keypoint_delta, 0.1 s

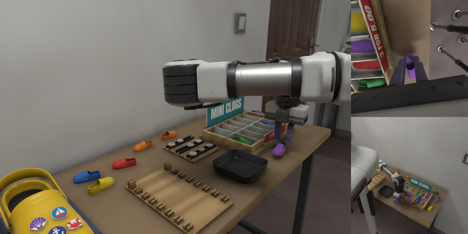R 319 344 710, 0 100 0, 78 0 -63, 20. Base. Camera 385, -1 33 94, 100 3 0

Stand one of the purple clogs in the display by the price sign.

R500470501516499487485499512 B500500500
